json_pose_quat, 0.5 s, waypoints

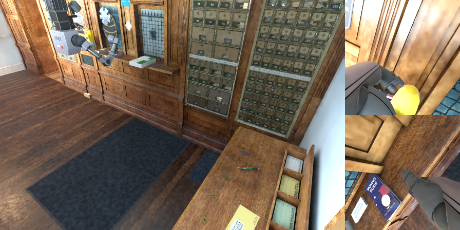R 524 -135 208, 25 94 -22, 49 -31 -81, 26, tips 55 104 74, 30 140 101, 5 150 106, -20 145 98, -44 122 85. L 584 574 345, 44 -70 -56, -84 -55 3, 96, tips 15 12 123, 26 -105 124, 5 -106 125, -16 -106 122, -39 -101 104. Base. Camera -1234 -2310 849, 69 46 -55, 56 -83 1
{"right": {"position": [0.524, -0.135, 0.208], "rotation": [0.572, -0.769, -0.128, -0.255], "gripper": 0.026, "thumb": [0.055, 0.104, 0.074], "index": [0.030, 0.140, 0.101], "middle": [0.005, 0.150, 0.106], "ring": [-0.020, 0.145, 0.098], "little": [-0.044, 0.122, 0.085]}, "left": {"position": [0.584, 0.574, 0.345], "rotation": [0.237, 0.780, -0.413, 0.406], "gripper": 0.096, "thumb": [0.015, 0.012, 0.123], "index": [0.026, -0.105, 0.124], "middle": [0.005, -0.106, 0.125], "ring": [-0.016, -0.106, 0.122], "little": [-0.039, -0.101, 0.104]}, "base": [0.000, 0.000, 0.000]}

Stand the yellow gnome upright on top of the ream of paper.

{"right": {"thumb": [0.056, 0.105, 0.074], "index": [0.030, 0.143, 0.097], "middle": [0.005, 0.153, 0.102], "little": [-0.044, 0.122, 0.086]}, "left": {"index": [0.026, -0.106, 0.124], "middle": [0.005, -0.107, 0.126], "ring": [-0.017, -0.107, 0.122], "little": [-0.040, -0.102, 0.104]}, "base": [0.001, 0.015, 0.000]}
